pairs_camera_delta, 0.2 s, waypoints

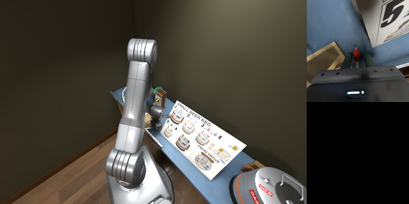R 21 207 842, -2 64 77, 33 73 -60, 36. Base. Camera 1528, 0 -70 -72

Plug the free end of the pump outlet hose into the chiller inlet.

position x=+1 y=+0 z=+0 rotation rx=-0.1 ry=+0.0 rz=+0.0 grip=-36 | base forward=+0 left=+0 turn_left=+0.0
